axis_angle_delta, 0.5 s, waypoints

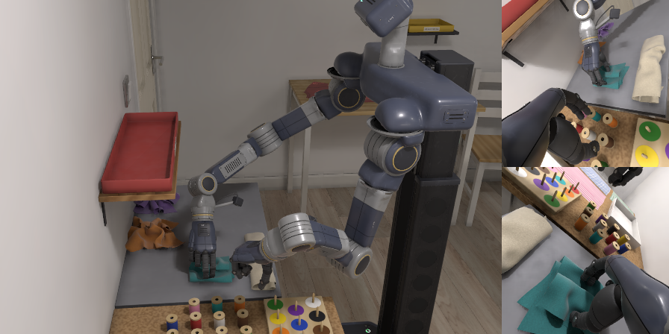R 520 71 18, 3 1 -100, -1 100 1, 52, tips 15 12 124, 24 79 125, 6 78 125, -10 40 66, -21 38 60. L 415 283 142, 7 -7 -100, -70 70 -10, 44, tips 15 -17 124, 24 -77 125, 7 -77 125, -10 -40 66, -21 -39 59. Base. Camera 508 1289 942, -8 -89 -44, -100 9 0

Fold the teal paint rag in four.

right position: 0.0 -0.2 -0.1; gripper: 4.2; thumb: 0.0 0.9 -0.1; index: 0.0 -0.3 0.0; middle: 0.0 -0.3 -0.1; ring: 0.0 0.0 -0.3; little: 0.1 0.1 -0.3
left position: 0.0 0.0 0.0; gripper: 4.5; thumb: 0.0 0.1 0.0; index: 0.0 0.1 0.0; middle: 0.0 0.1 0.0; ring: 0.0 0.0 0.0; little: 0.0 0.0 0.0
base: 0.0 0.0 0.0
